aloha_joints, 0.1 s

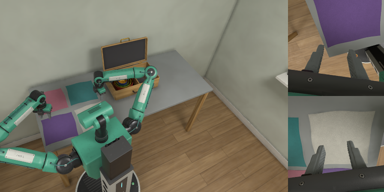R joints 143 46 -117 121 -54 85 -25, 433 -200 995, 1 0 -100, -100 2 -1, 43. L joints 127 50 -95 117 121 -100 32, 442 213 1025, 1 0 -100, -60 -80 0, 46. Torso joints 441. Base. Camera -577 311 2293, 48 -46 -75, -60 -79 11
[2.209, 0.877, -1.657, 2.042, 2.114, -1.738, 0.554, 0.42, 2.487, 0.807, -2.049, 2.109, -0.946, 1.481, -0.431, 0.39, 0.441, 0.000, 0.000, 0.000]

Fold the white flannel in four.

[2.168, 0.803, -1.625, 2.042, 2.107, -1.705, 0.473, 0.42, 2.480, 0.817, -2.058, 2.134, -0.962, 1.464, -0.405, 0.39, 0.441, 0.000, 0.000, 0.000]
